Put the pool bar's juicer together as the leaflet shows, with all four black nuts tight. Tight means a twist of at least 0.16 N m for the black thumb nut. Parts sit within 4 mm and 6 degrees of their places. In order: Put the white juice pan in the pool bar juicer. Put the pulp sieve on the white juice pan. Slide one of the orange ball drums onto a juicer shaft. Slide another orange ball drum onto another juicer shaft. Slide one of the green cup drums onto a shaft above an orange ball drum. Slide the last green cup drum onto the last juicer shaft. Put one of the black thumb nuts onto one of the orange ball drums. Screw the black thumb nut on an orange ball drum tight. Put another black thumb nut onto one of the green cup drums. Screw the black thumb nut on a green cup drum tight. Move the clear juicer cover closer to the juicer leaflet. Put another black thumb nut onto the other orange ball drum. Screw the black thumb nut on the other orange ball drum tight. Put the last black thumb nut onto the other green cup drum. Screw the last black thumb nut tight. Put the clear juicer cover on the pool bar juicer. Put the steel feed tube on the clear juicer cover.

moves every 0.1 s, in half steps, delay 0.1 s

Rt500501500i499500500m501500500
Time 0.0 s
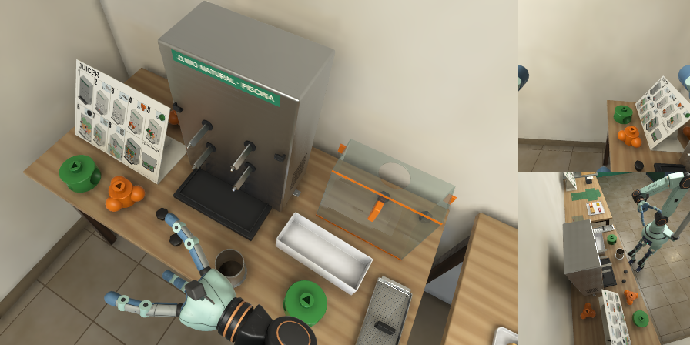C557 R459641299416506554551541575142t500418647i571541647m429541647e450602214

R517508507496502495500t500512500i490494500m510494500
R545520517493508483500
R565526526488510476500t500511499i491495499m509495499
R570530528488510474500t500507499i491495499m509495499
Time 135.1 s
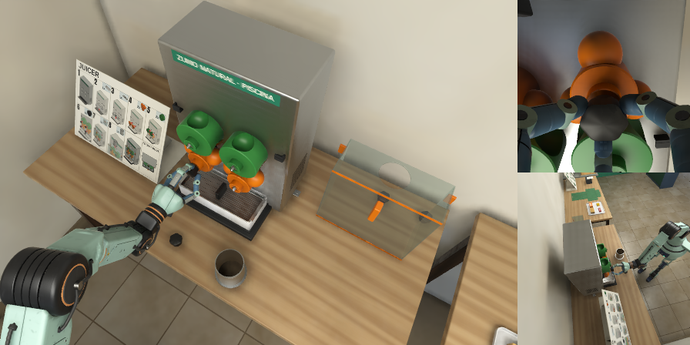C557 R453721395553500585443426536033t500475645i522512646m480511645e414648293

R497500500555500592500
R497498500554500588500
R497498500557500591500
R497498500555500589500
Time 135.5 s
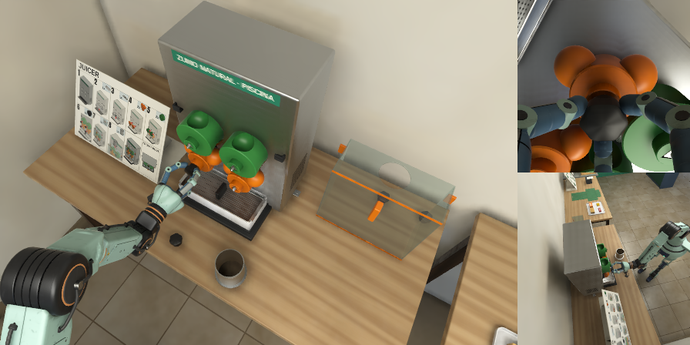C557 R454721395553500585498400502033t500475645i522512646m479511645e414648293

R496498498554500590500
R496498498555500589500
R497498500557502591500
R497496500554502590500
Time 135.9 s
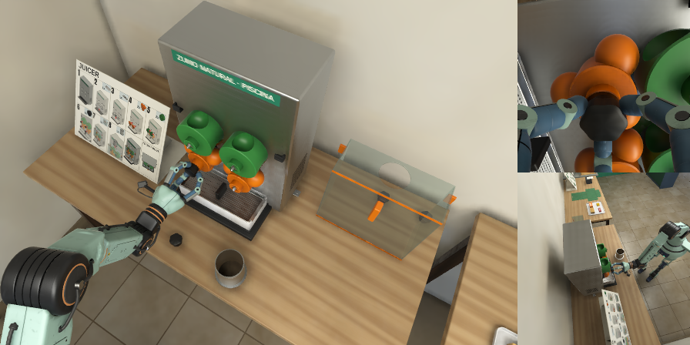C557 R454721395552500585560429463033t500475645i522512646m479511645e414648293

R496496498554500590500
R496496498555500589500
R496496498555502589500
R496496498555502589500
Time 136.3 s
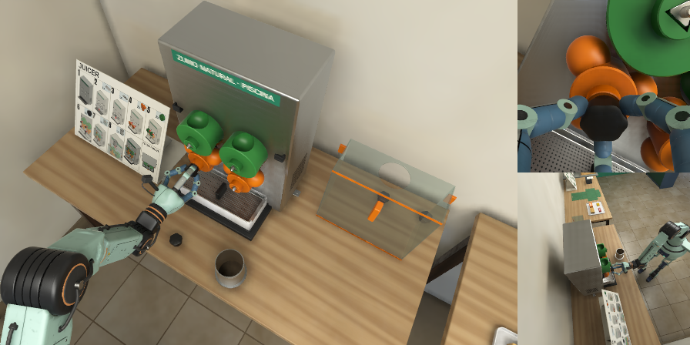C557 R453721395552501585585511448033t500475645i521513646m479511645e414648293

R497496497557502591500
R497496497555502589500
R497496497554500590500
R497496497555500592500i470481480
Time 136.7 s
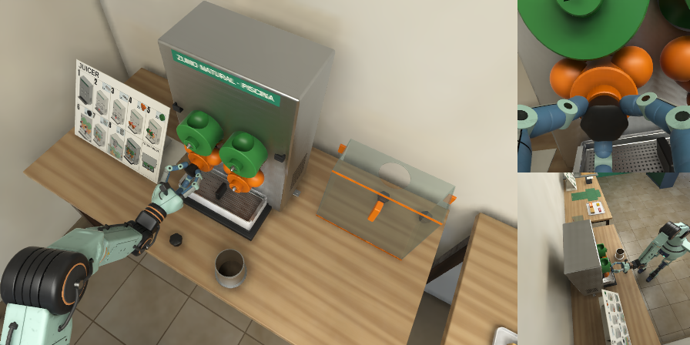C557 R453721395553500585558573464033t500476645i522513646m479512645e413648294

R497496497555502589500
R497496497552502584500
R499498496532500551500
R499498496511500517500
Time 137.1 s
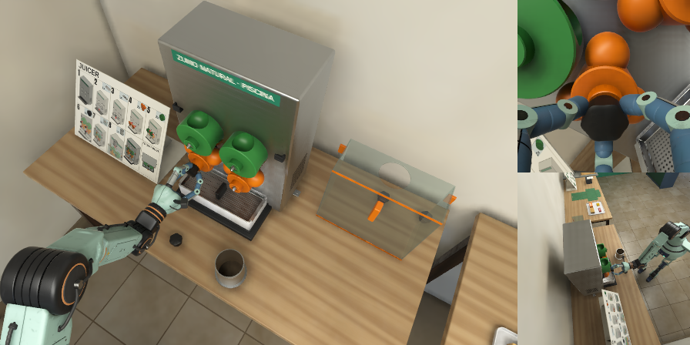C557 R453721395552500585499600501033t500476645i522512646m479512645e414648293

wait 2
R500498497499500498500t500512495i483489492m516491492
R500498497497500497500t500499500i499500500m501500500
R500498497496500495500t500498500i502501500m498501500
R499498498495500491500t500496500i503502500m497502500
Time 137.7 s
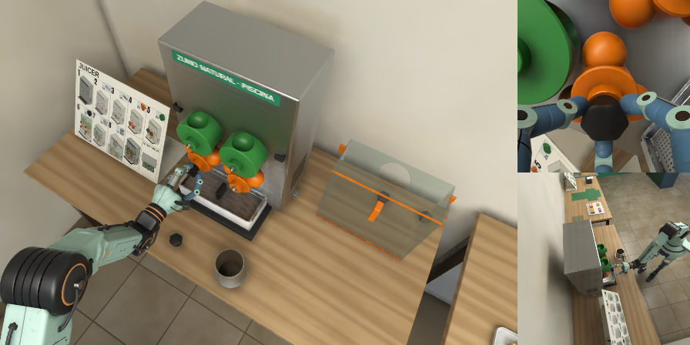C557 R453721395552500585498600501034t500475645i523513646m479512646e414648293

R500498500488500479500t500493501i506503500m494503500
R500500500477500462500i506503500m494504500
R500500500463500440500i504502500
R500500500452500420500
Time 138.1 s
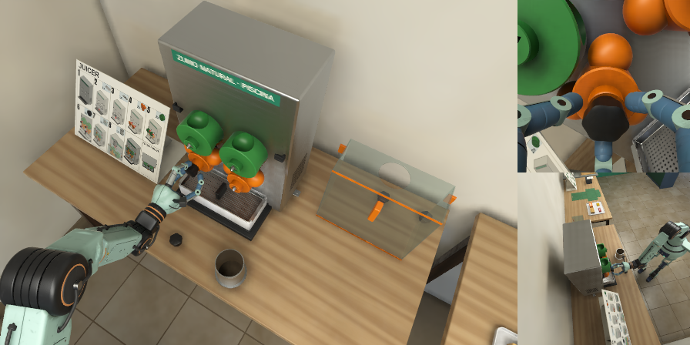C557 R453721395553501585521597486049t500468646i529517647m472516646e413648293

R500500500449498413500t500499500
R500500500446498410500
R500500500445500411500
R500500500446500412500
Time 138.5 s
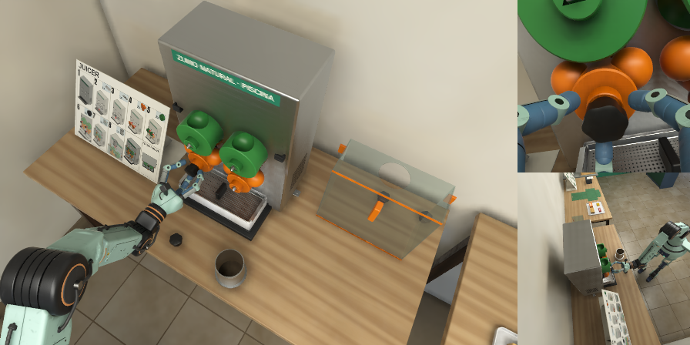C557 R453721395552500585568560458052t500467646i530517647m470517646e414648293

R500500500446498412500
R500500500446498412500
R500500500447500411500
R500500500447500411500
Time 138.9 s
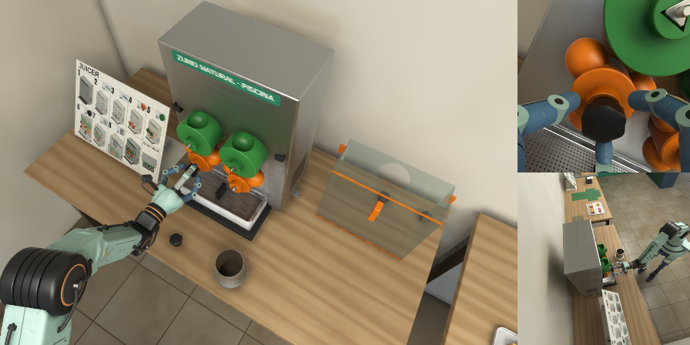C557 R453721395552501585584485448052t500467646i530517647m470517646e413648293

R500500500446498412500
R500500500446498412500
R500500500446500412500
R500500500447500411500
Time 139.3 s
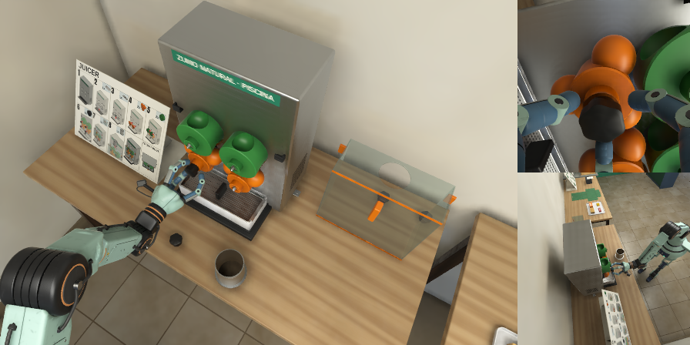C557 R453721395552500585543414474052t500467646i530517647m470517646e413648293

R500500500446498410500
R500500500445498411500
R500500500445500411500
R500500500447500411500
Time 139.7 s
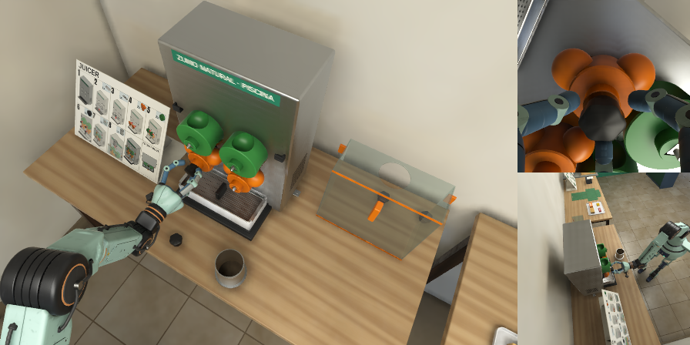C557 R453721395552500585486401509052t500467646i530517647m470517646e414648293

R500500500447500414500
R500500500451500419500
R500500500468500449500
R500500500489500483500
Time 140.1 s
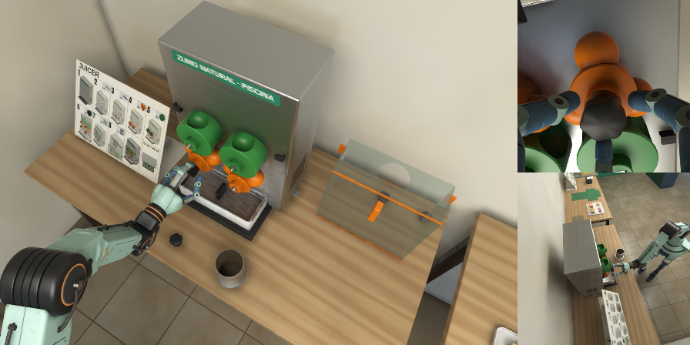C557 R453721395553500585431441542052t500467646i530517647m470517646e413648293

hold
hold
Rt500505500i495497500m504497500
Rt500511500i490494500m509494500
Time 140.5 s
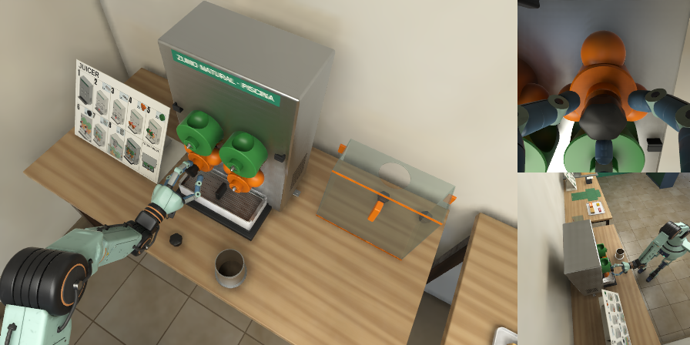C557 R453721395553500585427448545050t500467646i529517647m471517646e413648293

Ri490494500m509494500
Rt500503499i496498498m503498499
Rt500510495i487492493m511494494
Rt500520490i475485485m523487487
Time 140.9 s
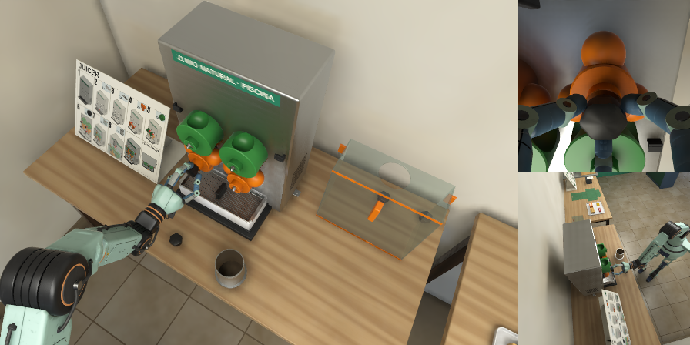C557 R453721395553500585427448545037t500473647i523513647m477513646e413648293

R500500500505500506500t500526486i469482479m529484481
R499498498523500538500t500523489i473484483m525486485
R499498498543500571500t500523488i472483482m525485484
R499500498552500584500t500524488i471482481m526484483
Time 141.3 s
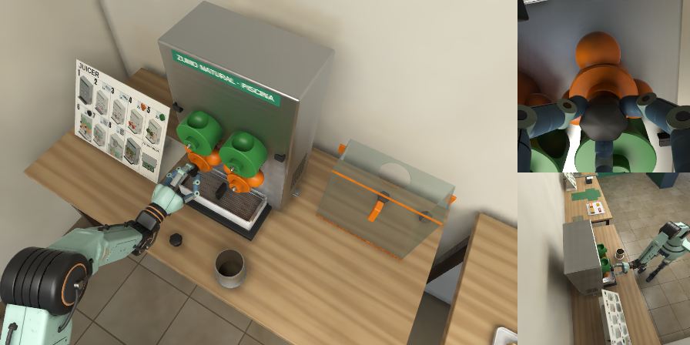C557 R453721395553500585440430538033t500475645i521512645m480512644e414648293

R499500498554500588500
R499498498555502589500
R496498498554502590500
R496498498553500586500
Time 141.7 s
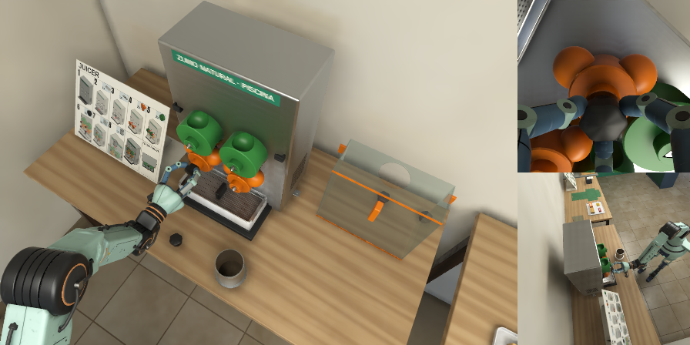C557 R454721395553500585499400501033t500475645i521512645m479512645e414648293

R497498500554500588500
R496498498554500588500
R496498498555500589500
R496498498554502588500
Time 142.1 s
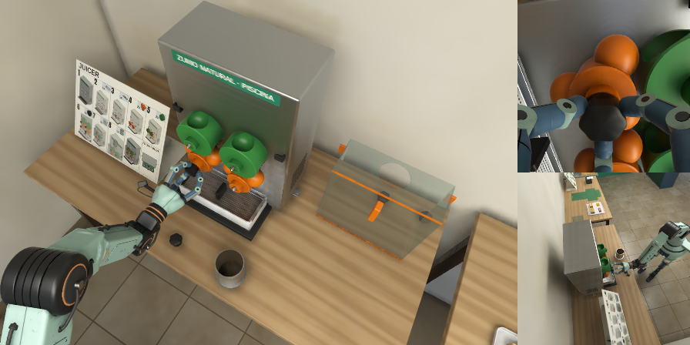C557 R454721395552500585565435461033t500475645i521513645m479512645e414648293

R496498498554502590500
R496498498555500589500
R496498498552500582500
R496498498531500550500
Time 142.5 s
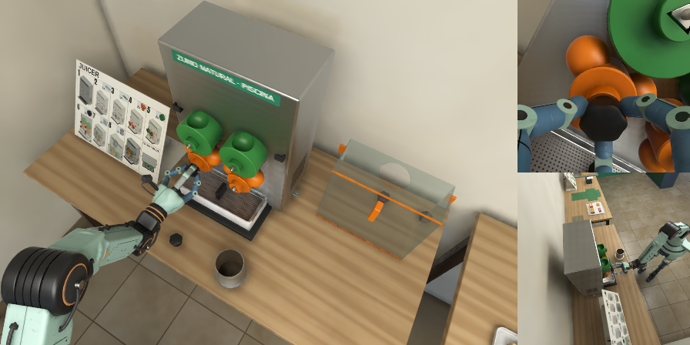C557 R454721395552500585585498448033t500475645i521513645m479512645e414648293

hold
Ri470483480m524480483
hold
R497494497501500502500
R497494497504500507500
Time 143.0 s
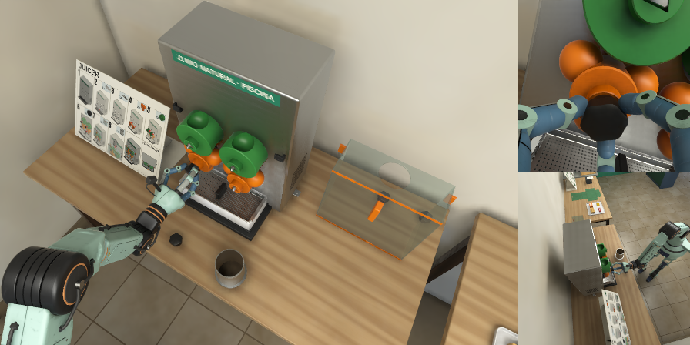C557 R454722395552500585584514448033t500475645i523511645m481514645e414648294

R496494498506500511500
R496494498506500508500i468485480m523479483
hold
Ri467486480m521477483
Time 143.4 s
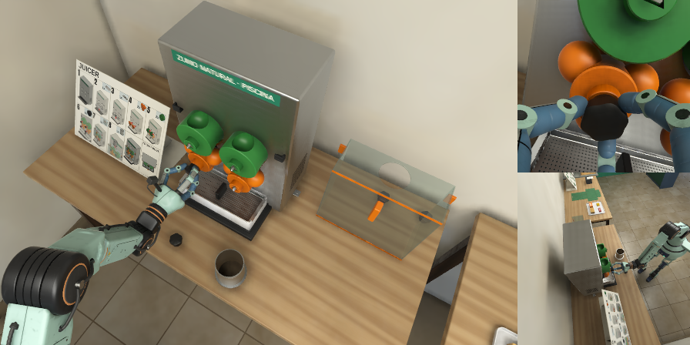C557 R454722395552500585584519449033t500475645i523510645m481514645e414648294

hold
R497494497501500502500t500518492i474489487m519486489
R497494497497500497500t500506498i491496497m506494497
R496494498495500491500t500499500i501500500m499501500
R497494500496500493500t500497500i503501500m497501500
R499496498t500495500i505501500m497502500
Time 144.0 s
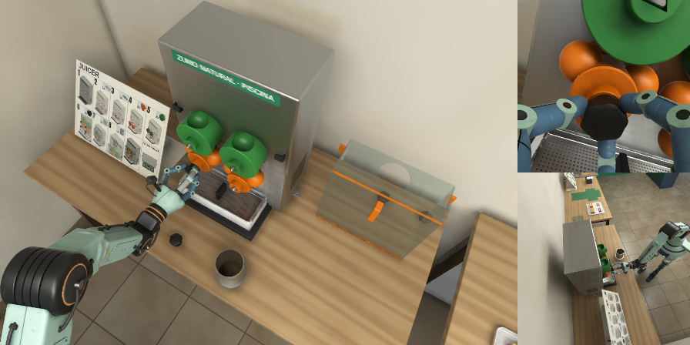C557 R453721395552500585584514448036t500474646i524512646m480515645e414648293

Rt500489500i509505500m492503500
Rt500492501i506506501m490503501
Rm491502501
Rt500498501m496500501
